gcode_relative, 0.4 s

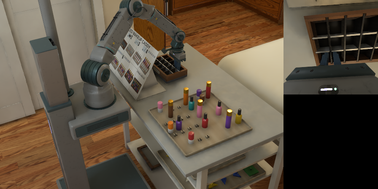R 611 195 44, 0 0 -100, -3 100 0, 14. Camera -311 -1344 1161, 33 74 -59, 90 -44 -5

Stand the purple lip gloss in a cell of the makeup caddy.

G91 G1 X0.3 Y-0.1 Z6.0 A0.0 B0.0 C0.0 S14.0
